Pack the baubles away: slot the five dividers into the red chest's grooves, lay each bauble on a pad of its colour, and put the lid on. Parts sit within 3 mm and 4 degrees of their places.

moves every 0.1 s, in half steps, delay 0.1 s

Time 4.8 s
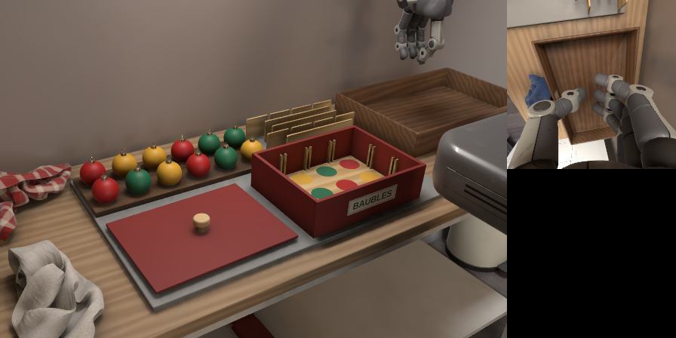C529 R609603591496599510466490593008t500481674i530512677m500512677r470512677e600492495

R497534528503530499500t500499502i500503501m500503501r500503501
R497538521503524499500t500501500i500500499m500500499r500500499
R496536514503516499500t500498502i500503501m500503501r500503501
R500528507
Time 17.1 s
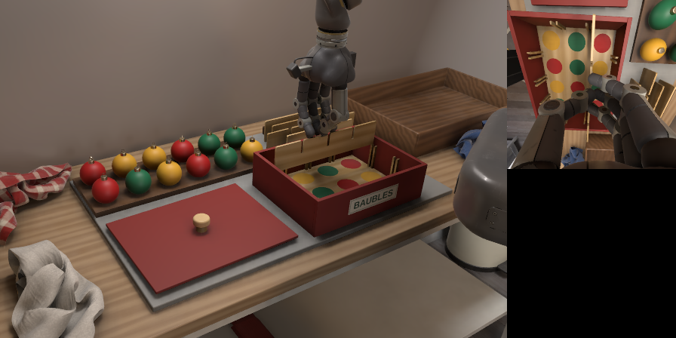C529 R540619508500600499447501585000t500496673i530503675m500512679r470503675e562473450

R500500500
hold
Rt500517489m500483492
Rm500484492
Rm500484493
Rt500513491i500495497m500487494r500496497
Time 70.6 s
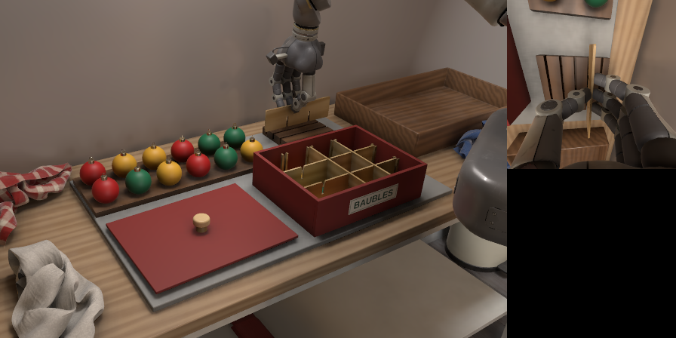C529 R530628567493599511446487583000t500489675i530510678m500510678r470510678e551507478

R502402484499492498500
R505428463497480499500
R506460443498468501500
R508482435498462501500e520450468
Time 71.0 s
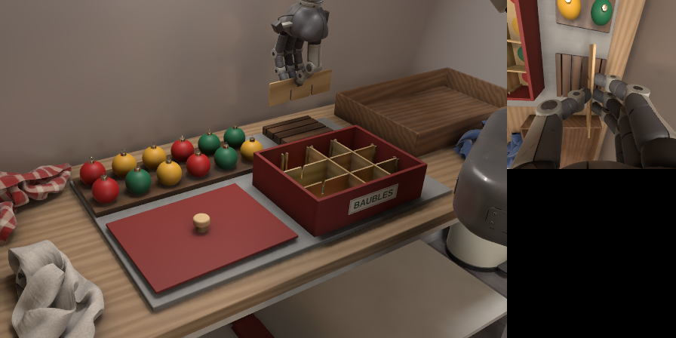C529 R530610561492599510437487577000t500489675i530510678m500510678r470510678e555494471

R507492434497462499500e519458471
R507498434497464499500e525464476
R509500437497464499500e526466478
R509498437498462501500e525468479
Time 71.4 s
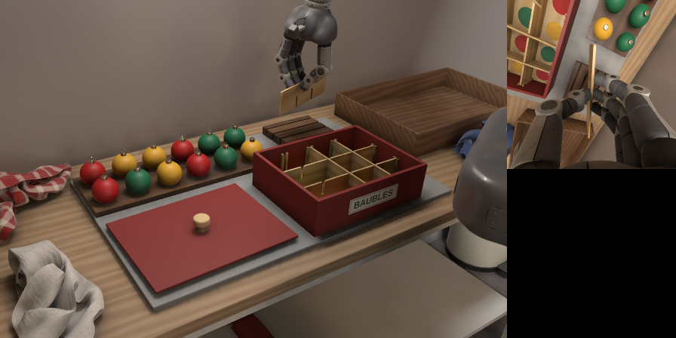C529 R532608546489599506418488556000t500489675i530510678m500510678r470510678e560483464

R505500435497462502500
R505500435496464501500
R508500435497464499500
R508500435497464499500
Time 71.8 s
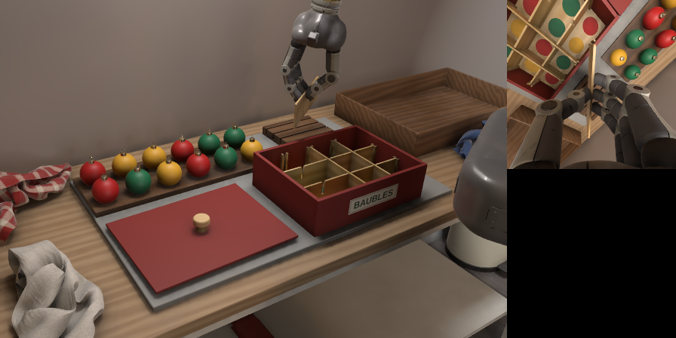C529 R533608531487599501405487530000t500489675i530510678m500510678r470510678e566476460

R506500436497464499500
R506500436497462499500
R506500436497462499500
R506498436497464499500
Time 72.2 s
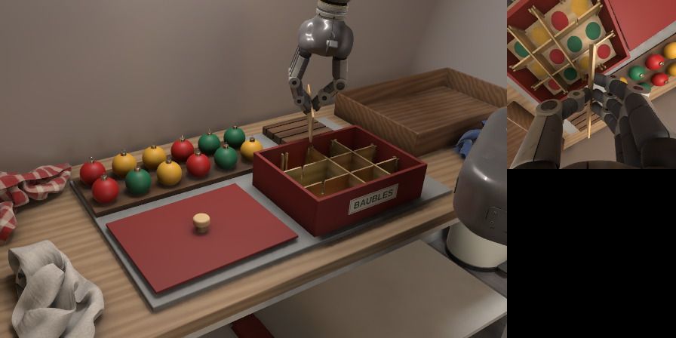C529 R535608517488599496401488501000t500489675i530510678m500510678r470510678e571471455

R506498436497464499500
R505500435497464499500
R506502436497464499500
R507504438497464499500
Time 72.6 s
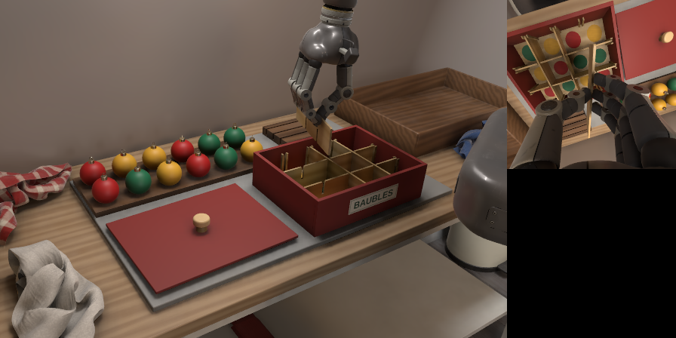C529 R536608502489599492404488474000t500489675i530510678m500510678r470510678e575467450

R505506442497468499500
R504508452499472498500
R502512463499478498500
R502514477497486499500
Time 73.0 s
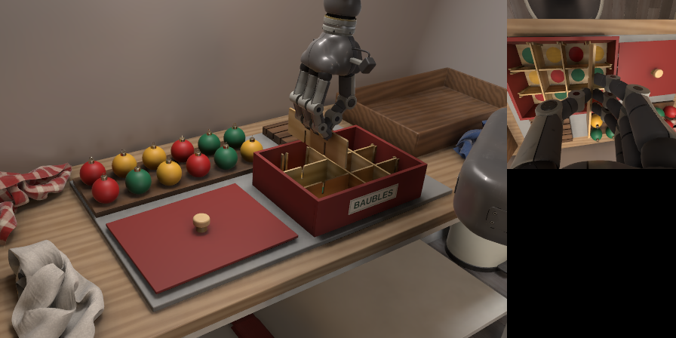C529 R537610490493599489413488452000t500489675i530510678m500510678r470510678e578465446

R501514487
R501508494500498500500
hold
hold
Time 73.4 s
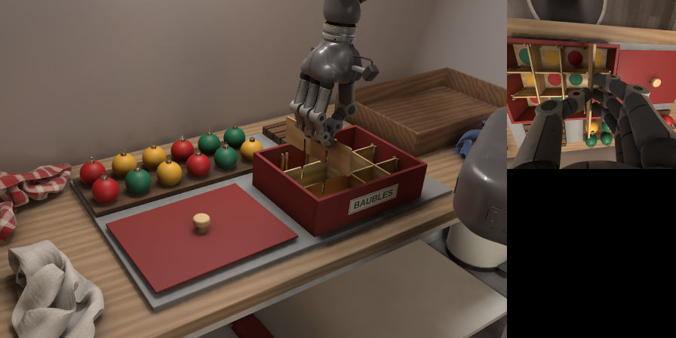C529 R538612488493599488416488448000t500489675i530510678m500510678r470510678e577465447

R500508500
R499516503500498500500
R499520503
R499518503
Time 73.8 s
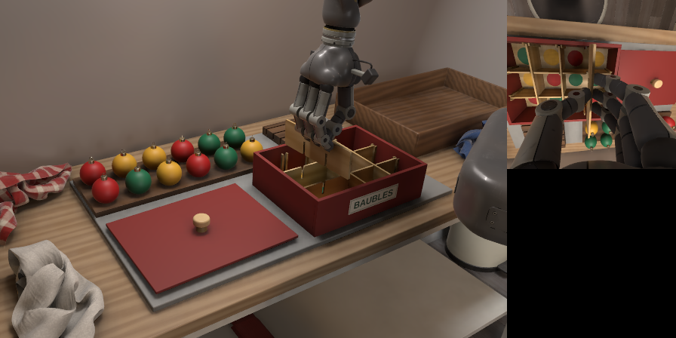C529 R537614488493599488416488447000t500489675i530510678m500510678r470510678e576466448

R498516504
R498514504501500502500
R498514501504500502500
R501516497505500504500
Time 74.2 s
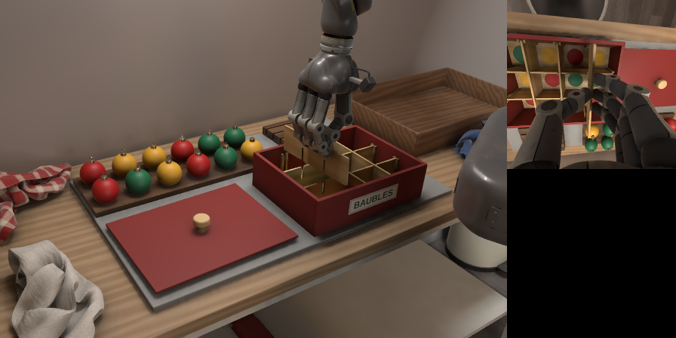C529 R537618489493599488416488447000t500489675i530510678m500510678r470510678e574468451

R504524495506500506500
R504532495508500505500
R504540495
R501546497503500501500
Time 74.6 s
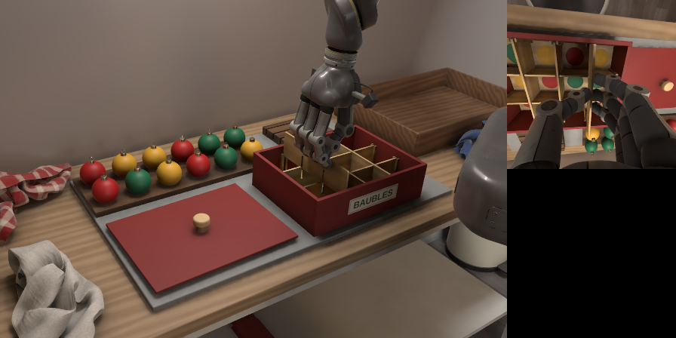C529 R538624488490599493416488446000t500489675i530510678m500510678r470510678e574469453

R500548500501500502500
R500544500
R502534499
R500522500
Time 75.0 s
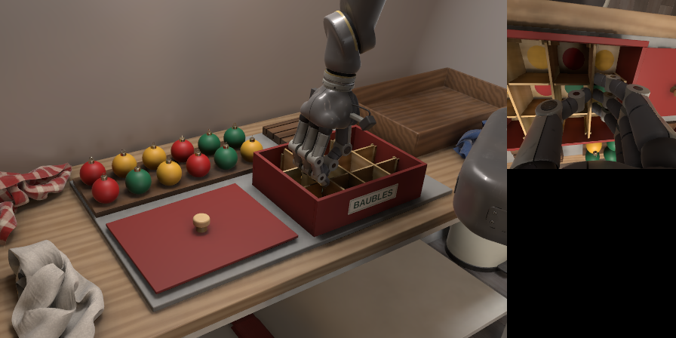C529 R538634487489599493416488446000t500489675i530510678m500510678r470509678e570474460

R500510500
hold
hold
R500500500t500513494i500493497m500492497r500492497
Rt500501500i500499500m500499500r500499500
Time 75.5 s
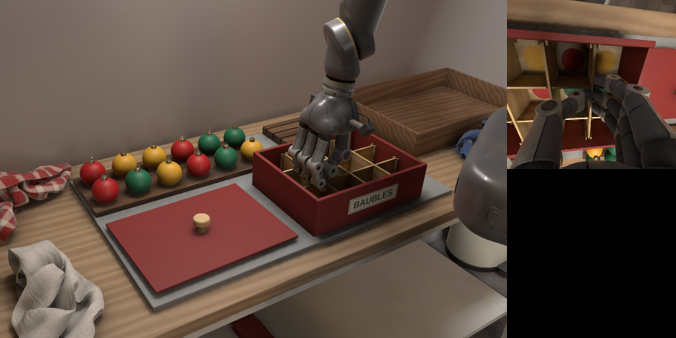C529 R538636487489599494417488446000t500489675i530510678m500510678r470509678e569476463

Rt500499500i500501500m500501500r500501500
Rt500498500i500503500m500503500r500503500
R500502500t500497499i500504499m500503499r500504499
Ri500503500
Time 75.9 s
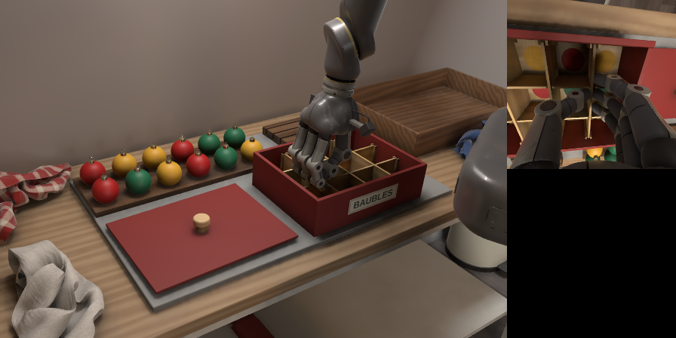C529 R538636487489599494417487446002t500486676i530512678m500511678r470511678e570476463

Rm500502500r500502500
Rt500499500
R500494500e495496489
R500484500t500499500m500501500
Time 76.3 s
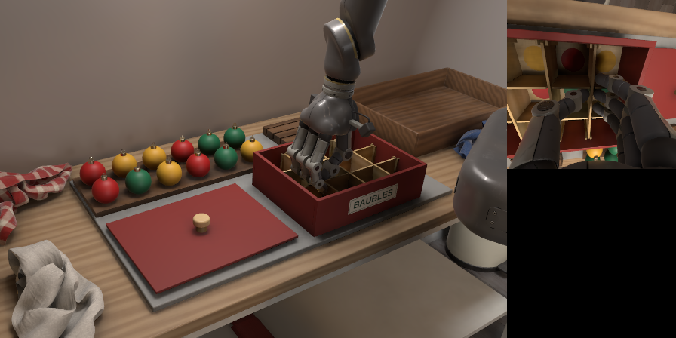C529 R538637487489599494417487446006t500484675i530515678m500514678r470514678e569477463

R499468498t500499501
R500448500
R498434504
R494426509
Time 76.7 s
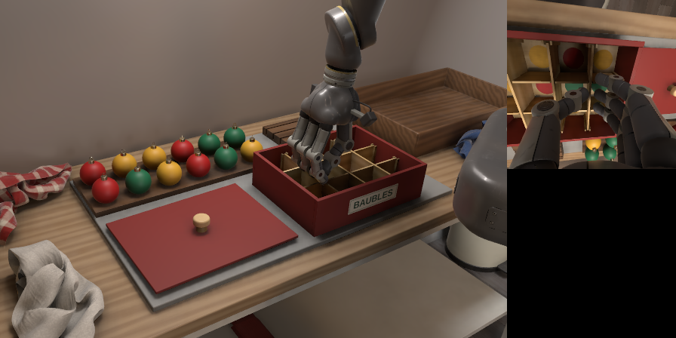C529 R538629487489599494417487446008t500483676i530515678m500515678r470514678e571472457

R485434517
R477456527
R475478528
R483490521
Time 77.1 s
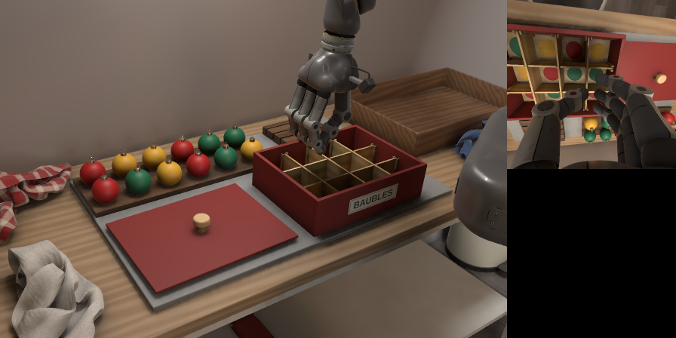C529 R535616491489599494417487446008t500483676i530515678m500515678r470514678e575466449

R492496510
R498498504
hold
hold
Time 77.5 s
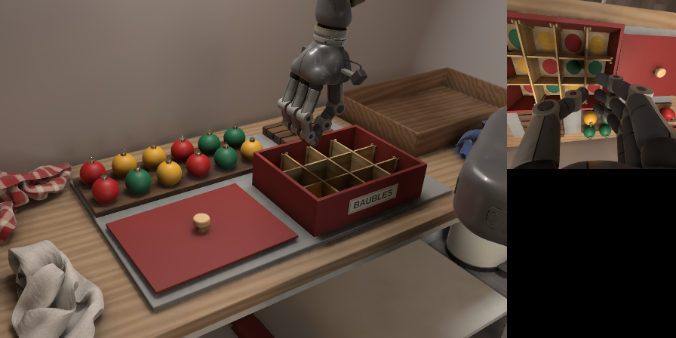C529 R532614494489599494417488446008t500483676i530515678m500515678r470514678e574467449

hold
Rt500496501i500506502m500504501r500506502
Rt500478506i500525506m500522506r500525506
Rt500451507i500574500m500548506r500574500
Rt500437501i500596482m500560501r500596482
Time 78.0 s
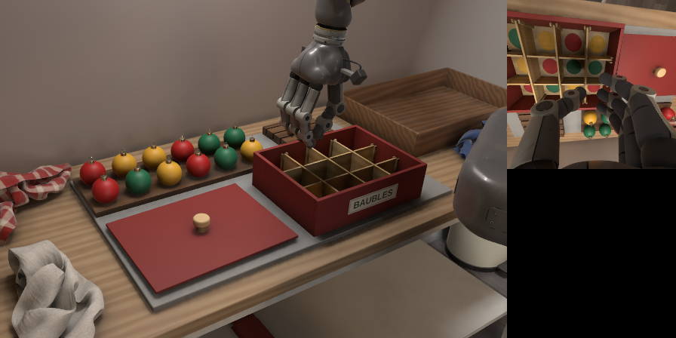C529 R532614494489599494417488446030t500473679i530529682m500526682r470529682e574467449

Rt500445496i500581474m500555495r500581474
Rt500464493m500535493
Rt500480494i500518487r500518487
Rt500489496i500507494r500508494
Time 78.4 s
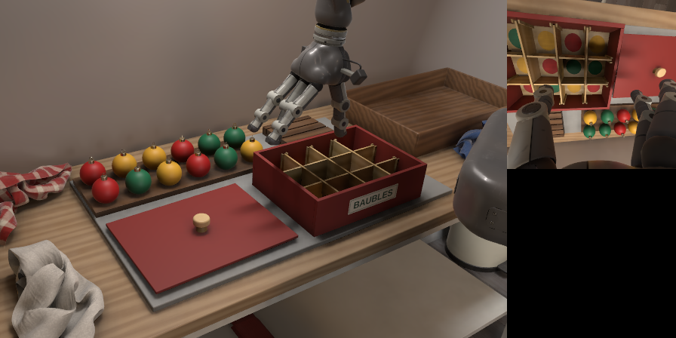C529 R532614494489599494417488446150t500414679i530620661m500587679r470619661e574467449

Rt500495497
R499498506500502500500t500506499m500492500
R498496516500506500500t500511499m500488500
R497492533500510500500t500511500m500489500
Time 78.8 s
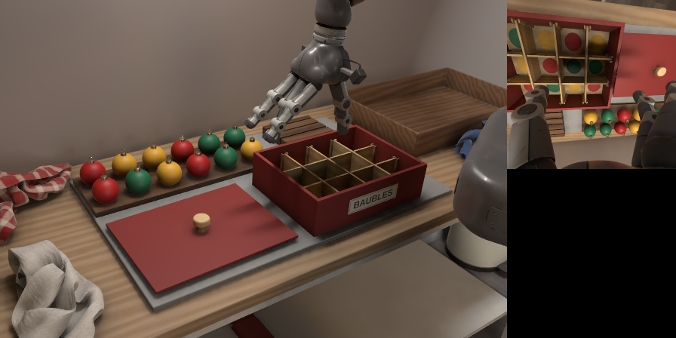C529 R532614495489599494416488447150t500412677i530624657m500586679r470625657e574467449

R497488550500516500500t500509499m500490499
R495488555500518500500t500508500m500489500
R496490548500514500500t500507500m500489500
R497492535500510500500t500507500m500488500
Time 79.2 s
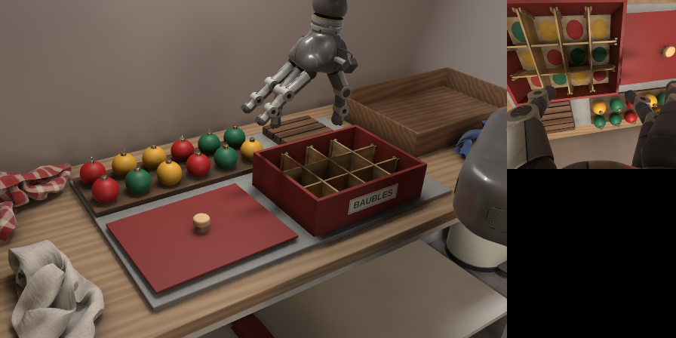C529 R531612505489599495410488458124t500424676i530624657m500571678r470625657e573469452

R498494523500508500500t500507500m500489500
R498496511t500507499m500489500
Rt500507499m500488500
Rt500508500m500488500
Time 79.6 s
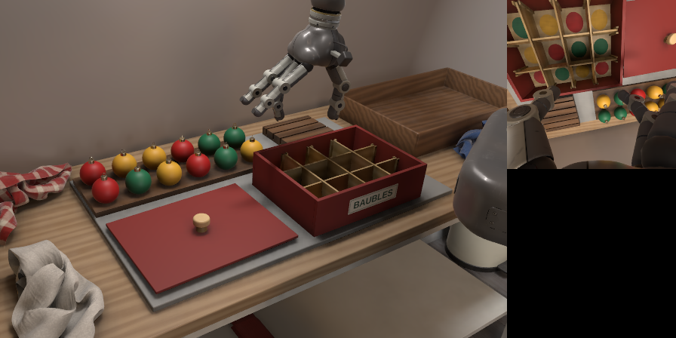C529 R531610510488599495408487462103t500431676i530624657m500558678r470625657e573470454

R500500500t500509500m500488500
Rt500509500m500488500
Rt500510500m500488500
Rt500510500m500488500
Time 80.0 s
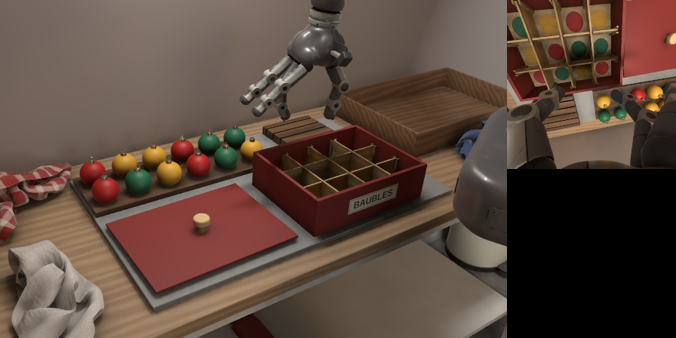C529 R531611510488599495408488462080t500440676i530624657m500544678r470625657e572470454

Rt500509500m500488500
Rt500511500m500488500 B501500503
Rt500511500m500487500 B504500515
Rt500512500m500487500 B507500532
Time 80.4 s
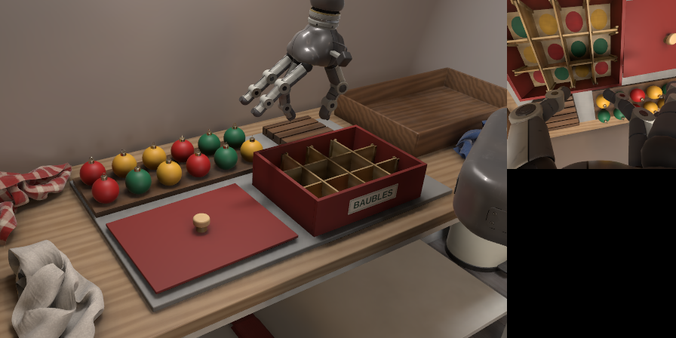C529 R530610509488599495409487461055t500451676i530624657m500529678r470625657e572470454

R496500498502500499500t500512500m500494500 B511500547
Rt500512500m500495500 B514501558
Rt500513500 B516501564
Rt500513500 B516501564
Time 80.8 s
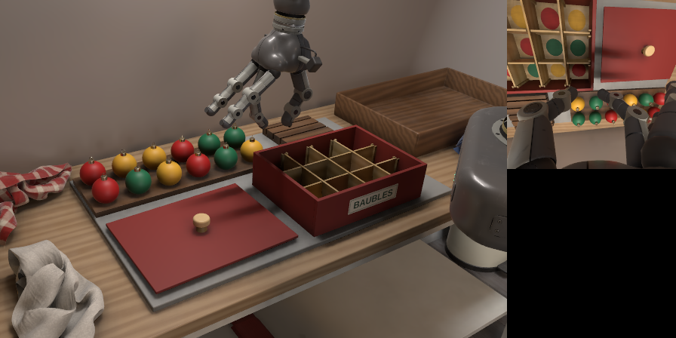C529 R510610496489599494416488447033t500464676i530624657m500520678r470625657e562470449

R500500500t500513500 B514501559
Rt500505498i500499501m500491497r500499501 B511501550
Rt500503500i500501500m500499500r500499500 B509500536
Rt500505499i500500501m500495498 B505500519
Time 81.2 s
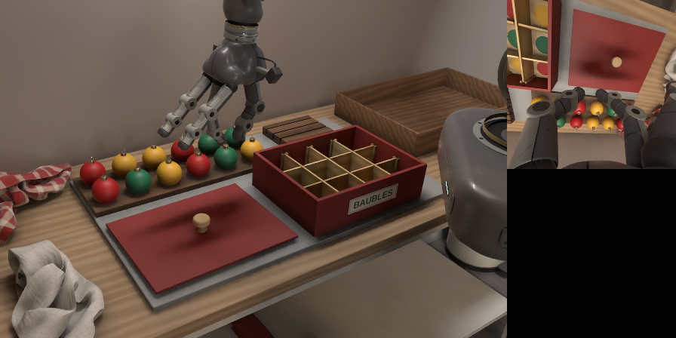C529 R491610479491599493426488434016t500476676i530624657m500515677r470625657e549470440

R503500503t500511497i500494505m500488495r500496503
Rt500501500i500499500m500501500r500503497
Rt500500501i500502498m500506502r500505496
Rr500505496
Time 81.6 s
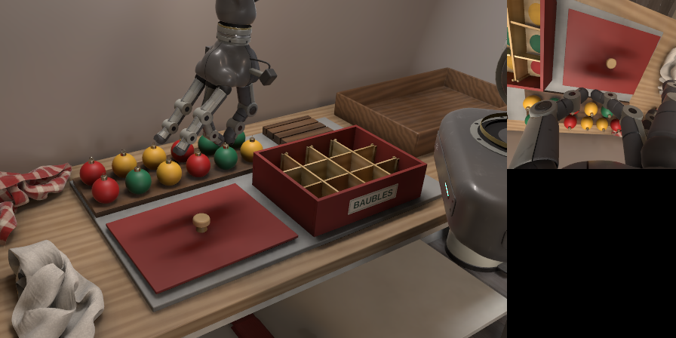C529 R489610477491599492427488432006t500482675i530621659m500510675r470618663e547470439

Rr500505496
Rr500503497
Rr500502498
hold
Rr500503497
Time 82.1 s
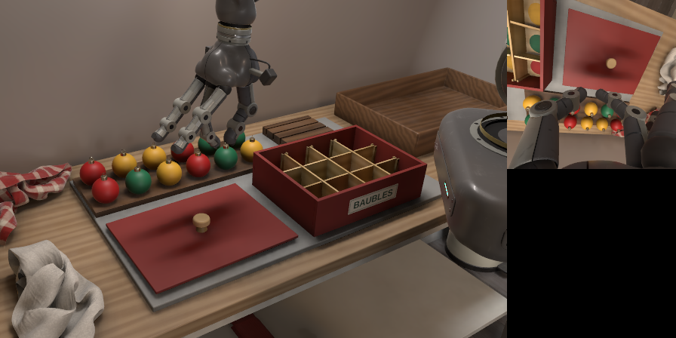C529 R489610477491599492427488432015t500480676i530625656m500518678r470622659e547470439

hold
R502500508500498500500
R504500519500496500500r500504496
R509500541500492500500
R517500566502484500500
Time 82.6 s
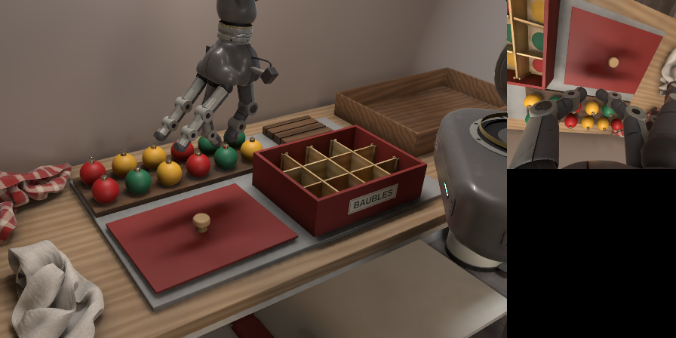C529 R490610480491599492429488431015t500480676i530625656m500518678r470622659e547470440

R522500585502480498500
R522500596502478498500
R524500597502478498500
R525500599502478500500
